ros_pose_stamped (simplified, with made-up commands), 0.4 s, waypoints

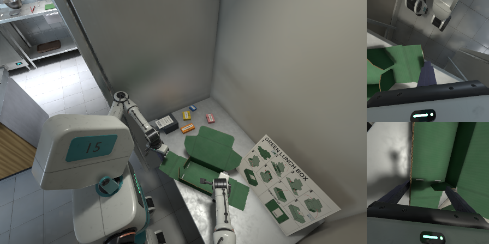R 533 -107 62, 25 19 -95, 74 59 31, 122. L 301 214 29, 7 -8 -99, -63 77 -11, 0. Base. Camera 252 -331 1066, 22 58 -78, 91 -41 -4
right_pose: {position: {x: 0.5328, y: -0.1074, z: 0.0621}, orientation: {x: 0.428, y: 0.890, z: 0.141, w: 0.073}}
right_gripper: {position: 0.1217}
left_pose: {position: {x: 0.3008, y: 0.2137, z: 0.0294}, orientation: {x: -0.336, y: 0.940, z: -0.051, w: 0.018}}
left_gripper: {position: 0.0000}
base: {forward: 0.0000, left: 0.0000, turn_left: 0.000}

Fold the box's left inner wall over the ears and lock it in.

right_pose: {position: {x: 0.5295, y: -0.1098, z: 0.0473}, orientation: {x: 0.431, y: 0.893, z: 0.118, w: 0.056}}
right_gripper: {position: 0.1206}
left_pose: {position: {x: 0.3086, y: 0.2067, z: 0.0421}, orientation: {x: -0.335, y: 0.940, z: -0.064, w: 0.022}}
base: {forward: 0.0001, left: 0.0000, turn_left: 0.000}
